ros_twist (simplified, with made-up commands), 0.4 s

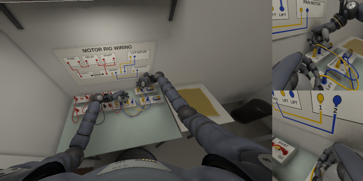R 630 -36 75, -32 51 -80, 92 37 -13, 0, tips 17 39 107, 19 51 108, 6 45 62, -11 43 56, -22 42 50. L 510 45 77, -18 -68 -72, -92 37 -12, 0, tips 18 -40 107, 19 -52 108, 7 -45 62, -11 -43 56, -22 -42 51. Base. Camera 123 -4 677, 63 -2 -78, -4 -100 0

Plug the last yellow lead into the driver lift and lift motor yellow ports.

right_twist: {linear: {x: 0.003, y: 0.004, z: -0.048}, angular: {x: -0.01, y: 0.02, z: 0.00}}
right_gripper: {position: 0.000}
right_thumb: {thumb_x: 0.000, thumb_y: 0.000, thumb_z: 0.000}
right_index: {index_x: 0.000, index_y: 0.000, index_z: 0.000}
right_middle: {middle_x: 0.000, middle_y: 0.000, middle_z: 0.000}
right_ring: {ring_x: 0.000, ring_y: 0.000, ring_z: 0.000}
right_little: {little_x: 0.000, little_y: 0.000, little_z: 0.000}
left_twist: {linear: {x: 0.001, y: 0.003, z: -0.055}, angular: {x: 0.00, y: 0.00, z: 0.00}}
left_gripper: {position: 0.000}
left_thumb: {thumb_x: 0.000, thumb_y: 0.000, thumb_z: 0.000}
left_index: {index_x: 0.000, index_y: 0.000, index_z: 0.000}
left_middle: {middle_x: 0.000, middle_y: 0.000, middle_z: 0.000}
left_ring: {ring_x: 0.000, ring_y: 0.000, ring_z: 0.000}
left_little: {little_x: 0.000, little_y: 0.000, little_z: 0.000}
cmd_vel: {linear: {x: 0.000, y: 0.000}, angular: {z: 0.000}}
